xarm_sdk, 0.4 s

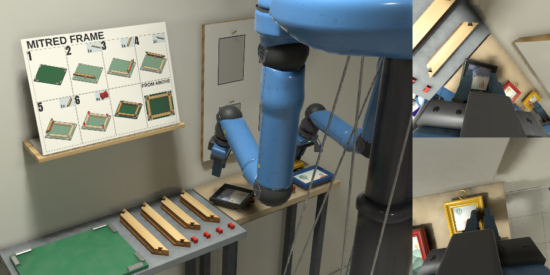R 532 -291 37, 37 1 -93, 1 -100 0, 15. L 464 119 130, 33 -9 -94, 54 -80 26, 36. Camera -835 1064 946, 75 -52 -40, -56 -83 1
right.set_servo_cartesian([532.4, -291.5, 36.9, -180.0, -21.9, 0.8])
right.set_gripper_position(134)
left.set_servo_cartesian([464.5, 118.9, 130.4, 164.4, -12.7, 37.3])
left.set_gripper_position(325)

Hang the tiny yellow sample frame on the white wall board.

right.set_servo_cartesian([515.8, -277.7, 70.4, -178.8, -29.7, 1.7])
right.set_gripper_position(2)
left.set_servo_cartesian([464.5, 118.4, 130.3, 164.4, -12.7, 37.3])
